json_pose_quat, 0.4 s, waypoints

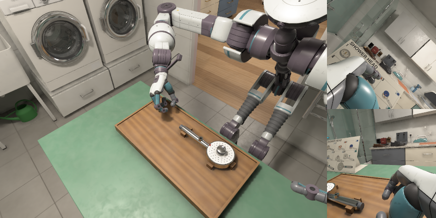R 592 -223 81, 7 66 -75, 98 10 18, 16, tips 24 32 133, 26 84 135, 9 54 93. L 758 310 276, 49 -85 -19, -87 -49 -7, 119, tips 21 13 152, 30 -130 154, 6 -130 154. Camera 1011 208 701, -46 -52 -71, -72 70 -5
{"right": {"position": [0.592, -0.223, 0.081], "rotation": [0.199, -0.603, -0.716, -0.291], "gripper": 0.016, "thumb": [0.024, 0.032, 0.133], "index": [0.026, 0.084, 0.135], "middle": [0.009, 0.054, 0.093]}, "left": {"position": [0.758, 0.310, 0.276], "rotation": [0.297, 0.654, -0.409, 0.563], "gripper": 0.119, "thumb": [0.021, 0.013, 0.152], "index": [0.030, -0.130, 0.154], "middle": [0.006, -0.130, 0.154]}}

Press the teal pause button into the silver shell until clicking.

{"right": {"position": [0.584, -0.311, 0.068], "rotation": [0.243, -0.722, -0.545, -0.349]}, "left": {"position": [0.759, 0.310, 0.276], "rotation": [0.296, 0.655, -0.409, 0.563]}}
